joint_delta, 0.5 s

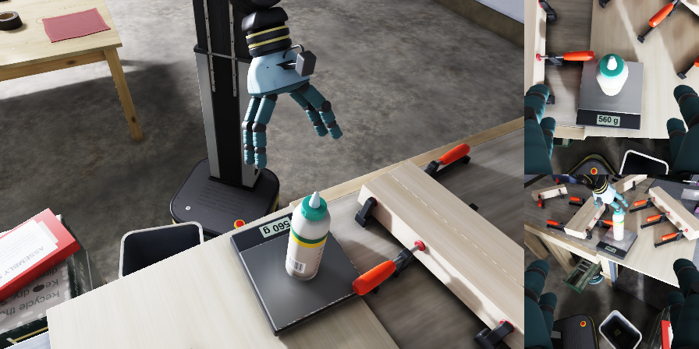R joints 43 40 -19 124 -87 82 -102, 426 -65 1368, 18 81 -56, 97 -25 -5, 112, tips 19 -66 131, 19 66 131, -19 66 131, -19 -66 131. L joints 81 66 -93 104 -129 80 4, 534 400 1146, 34 40 -85, 76 -65 0, 112, tips 19 66 131, 19 -67 131, -19 -66 131, -19 66 131. Torso joints 929. Camera 926 486 1511, -64 -22 -74, -34 94 2

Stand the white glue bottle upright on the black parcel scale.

R505499500499501502503500 L531501478508515509502500t500500500i500500500m500500500r500500500 T497
